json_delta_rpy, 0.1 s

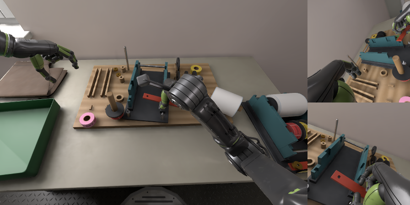R 435 -30 125, 8 24 -97, 98 -19 3, 9, tips 18 30 107, 18 63 108, 6 45 63, -10 43 56, -22 42 51. L 486 306 220, 6 -19 -98, -71 69 -17, 68, tips 15 -5 124, 24 -88 125, 6 -89 126, -10 -40 66, -22 -39 60. Base. Head 0 52. Camera 97 2 545, 62 0 -78, 0 -100 0

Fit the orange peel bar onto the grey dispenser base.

{"right": {"position": {"x": -0.9, "y": 19.7, "z": -9.5}, "rotation": {"roll": -0.2, "pitch": 0.0, "yaw": 1.0}, "grip": 0.00}}
